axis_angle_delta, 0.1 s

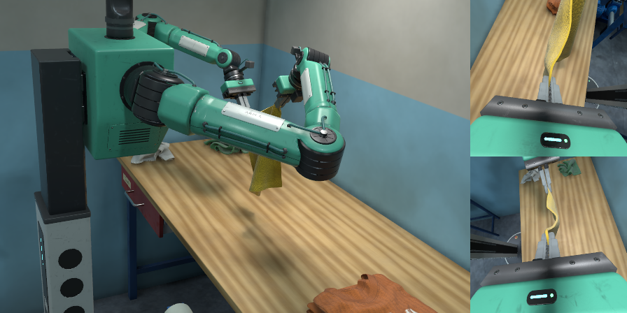R 514 -105 1251, 0 68 -74, 100 0 0, 3. L 527 116 1149, 7 -64 -76, -99 -10 -1, 3. Base. Camera -349 -1418 1696, 45 81 -37, 89 -46 6

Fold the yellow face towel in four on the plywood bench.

right position: -0.1 -1.1 -1.1; rotation: 0.60 -0.03 -0.80 0.6; gripper: 0.5
left position: -0.4 0.6 1.4; rotation: 0.97 0.12 -0.23 8.8
base: 0.0 0.0 0.0
